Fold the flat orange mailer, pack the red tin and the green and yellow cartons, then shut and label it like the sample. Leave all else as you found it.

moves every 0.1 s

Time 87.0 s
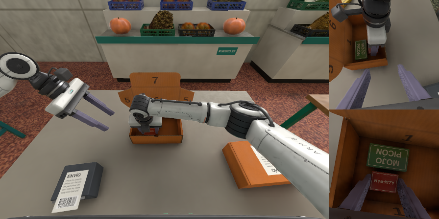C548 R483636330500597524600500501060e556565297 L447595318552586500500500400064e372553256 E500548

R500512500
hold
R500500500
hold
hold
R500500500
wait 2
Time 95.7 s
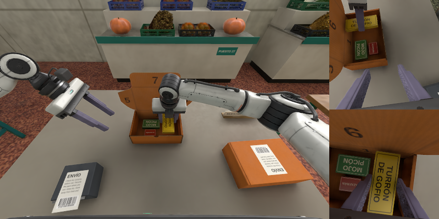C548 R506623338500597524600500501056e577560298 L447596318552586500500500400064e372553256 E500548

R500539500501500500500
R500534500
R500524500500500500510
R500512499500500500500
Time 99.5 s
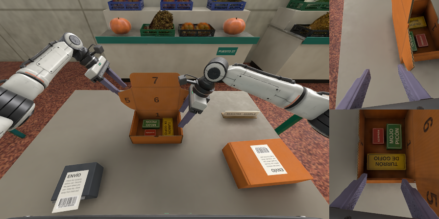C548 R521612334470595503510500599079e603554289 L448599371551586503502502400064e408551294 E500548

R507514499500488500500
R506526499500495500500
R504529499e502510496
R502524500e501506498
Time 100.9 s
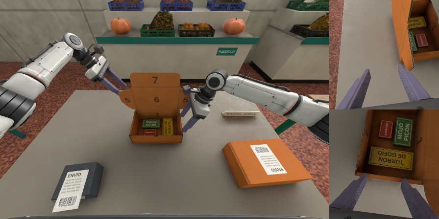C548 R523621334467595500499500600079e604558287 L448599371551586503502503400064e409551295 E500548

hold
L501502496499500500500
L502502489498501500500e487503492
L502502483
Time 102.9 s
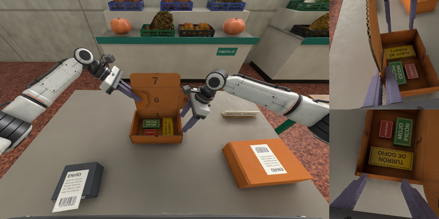C548 R524621334468595500499500600079e604558287 L472600356567574499500499400007e402563287 E500548

hold
hold
R503503502500500499500
R504489504501501502460
R504469507502501505460
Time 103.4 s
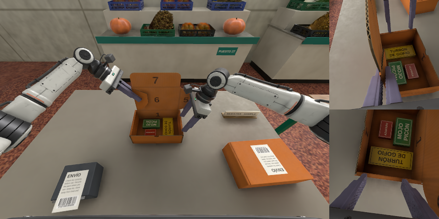C548 R524619334466594500500500600079e605557286 L472600355567574498499498400007e402563287 E500548

R503453507502501507460
R503448507501501508460 L499502500
R504448507501501509460 Le497497499
R505449507501500509461
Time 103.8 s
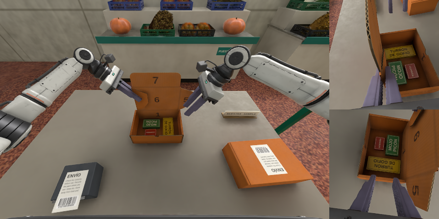C548 R526597337455589503502497600039e610551284 L472600355567574499499499400007e401562287 E500548

R503450508501500509500e506484498
R503453515501501508500
R502459524501501507500
R500473535
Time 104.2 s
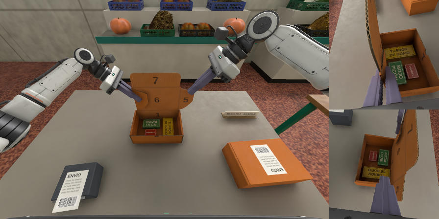C548 R528577344444583505503496600000e610545285 L472600356567574499499499400007e401562287 E500548

R497487546500500502500
R493494550
R488497547
R474498533
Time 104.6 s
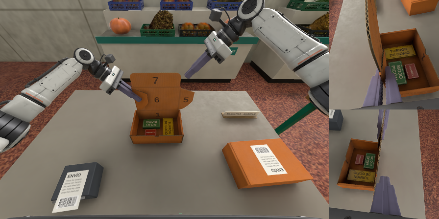C548 R525572364442582504502497600000e593540296 L472600355567574499499499400007e401562287 E500548

R459499518
R450499507e467491510 Le499501499
R448498501
R449498499
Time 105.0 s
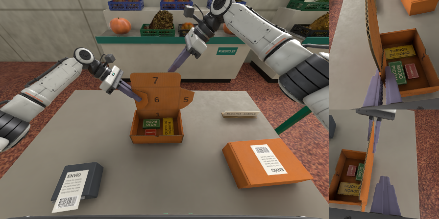C548 R505570368443582504502496600000e576536301 L472600356567574499499499400007e401562287 E500548

R449499498
R450499497
R453498493
R469498487
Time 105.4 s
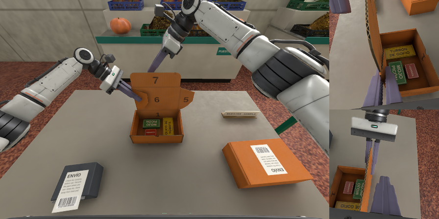C548 R483570366443582505503496600000e561534302 L472600355567574499499499400007e401562287 E500548

R486499479e513502501
R497502470500500500500
R500504464498499500500
R500510468497498500500
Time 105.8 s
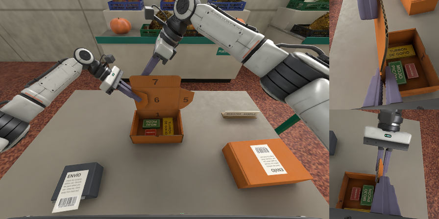C548 R479570355443582505503496600000e570537302 L472600355567574498499499400007e401562287 E500548

R500516475497497500500
R500521484497497500500 L499502504499498500500
R500524490497498500500
R500524483
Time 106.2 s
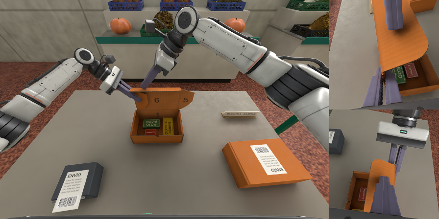C548 R479577347443582502501498600000e574542302 L472600355567574498498499400007e401562287 E500548

R500522474
R500518479
R500515492498499499500
R500511499
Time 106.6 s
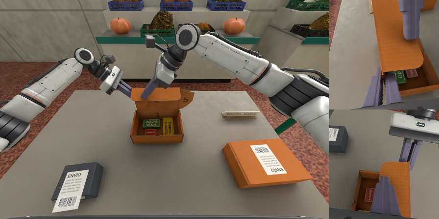C548 R479583340443582502501498600000e579547300 L472600355567575498498500400007e401562287 E500548

R500504502
R500492513e491490503
R500479526e483480505
R505469534502501500500
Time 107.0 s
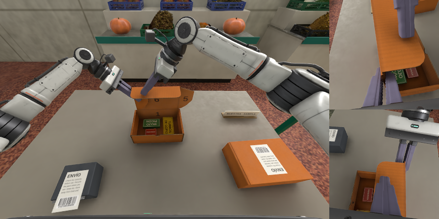C548 R479579345443582500500500600000e575543301 L472600356567574499499499400007e401562287 E500548

R511467534504503500500
R520478534
R529492536502501500540
R537504532501500499540
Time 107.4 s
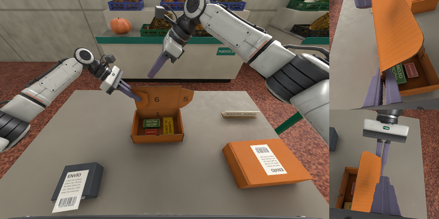C548 R488570360443582505502496600000e572537302 L472600356567574499500499400006e401562287 E500548

R542509525500500499540
R545513518500501499540
R547515513500501498539
R547515511500500498500
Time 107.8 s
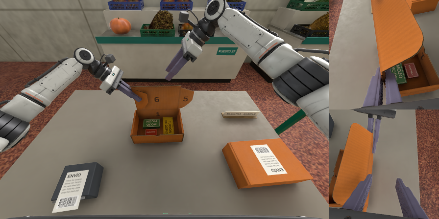C548 R507575369444583505503496600064e577538301 L472600356567574499500499400006e401562287 E500548

R547515511500500498500e517500497
R546518511500500498500
R542522509500500498500
R533534503500500497500
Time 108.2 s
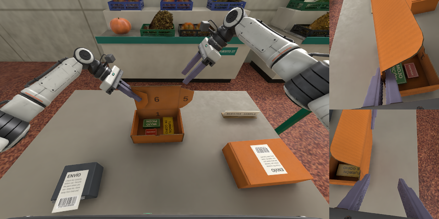C548 R527583373446584504502496600064e584540299 L472600356567574499500499400006e401562287 E500548

R523541499
R515537498500500498500
R509526498
R504514499
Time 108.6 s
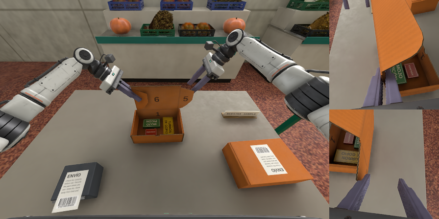C548 R535598372449586504502496600064e588547297 L472600356567574499500499400006e401562287 E500548

hold
hold
hold
hold
R499500496501499500500
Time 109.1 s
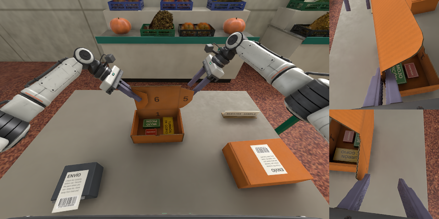C548 R535599372449586504502496600064e589548297 L472600356567574499500499400006e401562287 E500548

R499501491501498500500
R499501484499498500500
R498501478497497501500
R493501474496497501500e513502495
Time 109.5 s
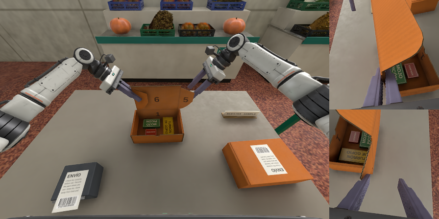C548 R535599366449586502499497600064e594550294 L472600355567574499499499400006e401562287 E500548

R487501472495497500500
R479500476
R473500481498499501496
R467500488499500507500
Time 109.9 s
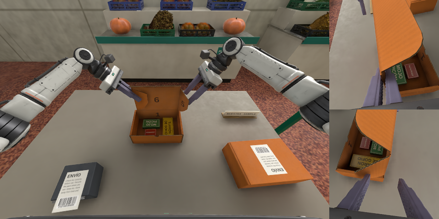C548 R527600356449586497496501600064e598552292 L472600355567574498499499400006e401562287 E500548

R464500493499500513484
R468501498499500513500
R475501502499500510478
R484501505499500506500
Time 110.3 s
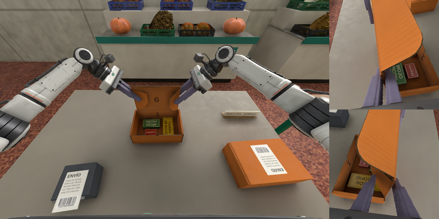C548 R513600354435576496496502600028e595558292 L472600356567574499499499400007e401562287 E500548

R492501507500500503479
R497500506
R499500502500500500500
R499500502
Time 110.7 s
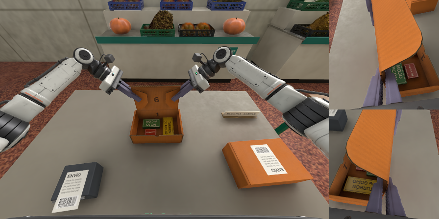C548 R512600356433574496496502600007e592558293 L472600356567574499499499400006e401562287 E500548

hold
hold
hold
R501500501 L501502501500497501523
R502500501 L501502502500496501540
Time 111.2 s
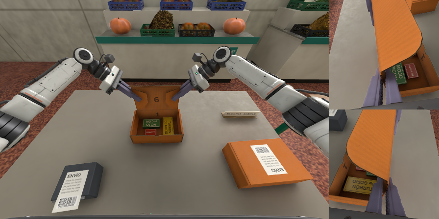C548 R512600356433574496496501600007e592558293 L472600356567574499500499400006e400562287 E500548

L496502499500497503540
L489501495500497505540
L480499493500498508535
L472499493500500511500
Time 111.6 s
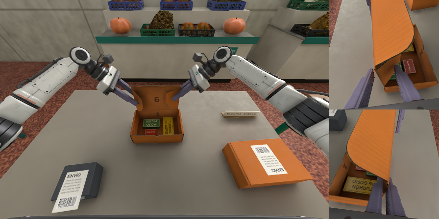C548 R512600356433574496496501600007e593558293 L467600354562579501504499400046e397561285 E500548

L466498496500500510500
L465501495500500509533
L479512479500500512500
L496522463500500515500
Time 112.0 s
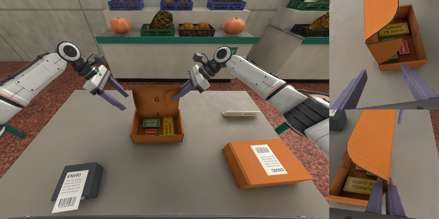C548 R512600356433574496496501600007e593558293 L454602349548588501504500400079e391558281 E500548

L506531459500500515500
L510535465499500513500
L513534479499501508500
L514531491e505509501
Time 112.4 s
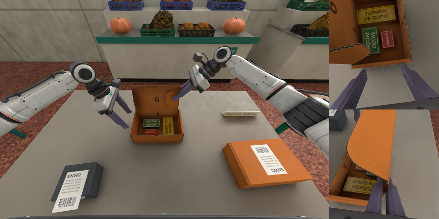C548 R512600357433574496496501600007e593558293 L458616334531595502504500400079e389562277 E500548

L508526497
L503520500
L500517500
hold
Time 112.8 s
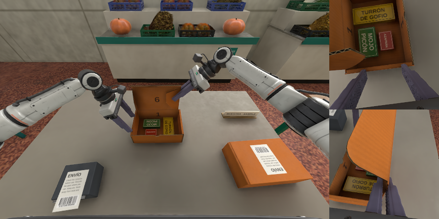C548 R512600357433574497496501600007e593558294 L460621335532595501503500400080e390564278 E500548

hold
R498500501499501500523e502497500
R498500500499502500540
R503500497499502498540
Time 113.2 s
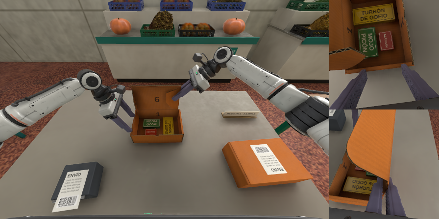C548 R512600357433575498498501600007e593557293 L460621334532595501503500400080e389564278 E500548

R510500494499501496540
R521500494499500492540
R528500496499500489534
R534501499499500490500
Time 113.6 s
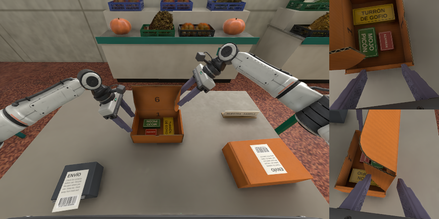C548 R520599354442581498499501600065e598554292 L460621334533595500502500400080e390564278 E500548

R535498501500500492491
R523479502502501494500e511483497
R508459502504502496500e510477497
R500450502506503498500e507476499
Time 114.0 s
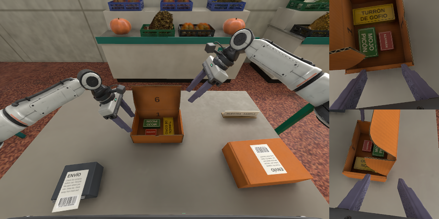C548 R530590354450586502500498600056e603547290 L460621334533595500502500400080e390564278 E500548

R499450502506503498500e505476499
R494452502506503498500
R486457502506503498500
R470471502507503498500
